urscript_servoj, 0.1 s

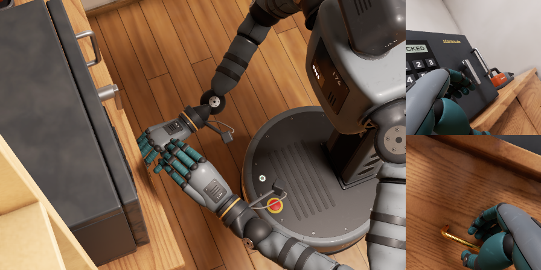R joints 3 27 -42 88 97 21 -53, 479 -77 569, 61 35 -72, 76 0 65, 28, tips 15 27 124, 21 70 125, 4 70 125, -12 71 122, -28 73 109. L joints 63 58 -92 111 45 23 26, 424 2 800, 29 -79 -54, -28 46 -84, 73, tips 15 -3 124, 21 -91 126, 4 -91 125, -12 -91 121, -28 -93 108. Torso joints 535. Camera 580 446 2126, -15 -33 -93, -93 38 1
servoj([0.0602, 0.4790, -0.7386, 1.5343, 1.6991, 0.3742, -0.9315]) # right
rq_move(181) # right
set_thumb([0.015, 0.027, 0.124]) # right
set_index([0.021, 0.070, 0.125]) # right
set_middle([0.004, 0.070, 0.125]) # right
set_ring([-0.012, 0.071, 0.122]) # right
set_little([-0.028, 0.073, 0.109]) # right
servoj([1.1005, 1.0083, -1.6102, 1.9428, 0.7853, 0.4101, 0.4478]) # left
rq_move(62) # left
set_thumb([0.015, -0.003, 0.124]) # left
set_index([0.021, -0.091, 0.126]) # left
set_middle([0.004, -0.091, 0.125]) # left
set_ring([-0.012, -0.091, 0.121]) # left
set_little([-0.028, -0.093, 0.108]) # left
set_torso([0.535])

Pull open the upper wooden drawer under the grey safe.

servoj([0.0969, 0.4445, -0.7579, 1.4571, 1.6221, 0.3742, -0.8521]) # right
rq_move(186) # right
set_thumb([0.015, 0.025, 0.125]) # right
set_index([0.021, 0.069, 0.126]) # right
set_middle([0.004, 0.069, 0.126]) # right
set_ring([-0.012, 0.068, 0.122]) # right
set_little([-0.028, 0.071, 0.109]) # right
servoj([1.1001, 1.0084, -1.6103, 1.9430, 0.7850, 0.4113, 0.4476]) # left
rq_move(61) # left
set_thumb([0.015, -0.004, 0.124]) # left
set_middle([0.004, -0.090, 0.125]) # left
